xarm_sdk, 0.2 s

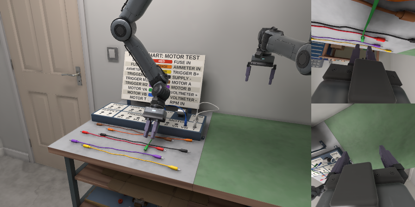R 369 -78 1121, 0 2 -100, 1 -100 -2, 94. L -79 273 918, -64 -11 -77, 16 -99 0, 22. Base. Camera -732 -156 1353, 80 49 -34, 52 -85 1
right.set_servo_cartesian([369.2, -78.0, 1121.4, -178.8, -0.3, 0.8])
right.set_gripper_position(850)
left.set_servo_cartesian([-79.0, 272.9, 917.8, 179.8, 40.1, 9.1])
left.set_gripper_position(203)
base.move(0.0, 0.0, 0.0)

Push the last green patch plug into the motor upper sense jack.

right.set_servo_cartesian([369.3, -78.1, 1121.4, -178.8, -0.3, 0.8])
left.set_servo_cartesian([-77.9, 272.4, 916.7, 179.8, 39.9, 9.2])
base.move(0.0, 0.1, 0.0)
